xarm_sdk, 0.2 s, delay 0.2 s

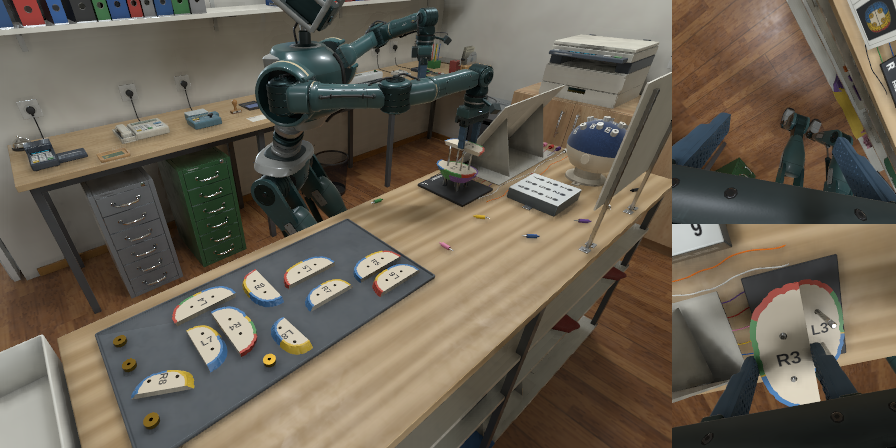R 570 26 163, 0 0 -100, -56 -83 0, 56. L 368 331 284, 0 0 -100, 19 -98 0, 110. Base. Camera 531 -1229 642, -26 79 -56, 95 31 -2
right.set_servo_cartesian([570.0, 26.3, 163.3, 179.9, -0.2, -33.8])
right.set_gripper_position(430)
left.set_servo_cartesian([368.0, 331.1, 284.1, -180.0, -0.1, 10.9])
left.set_gripper_position(850)
base.move(0.0, 0.0, 0.0)

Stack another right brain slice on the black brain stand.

right.set_servo_cartesian([570.0, 26.3, 145.7, 179.9, -0.2, -33.9])
right.set_gripper_position(357)
left.set_servo_cartesian([367.9, 331.1, 284.0, -180.0, -0.1, 10.9])
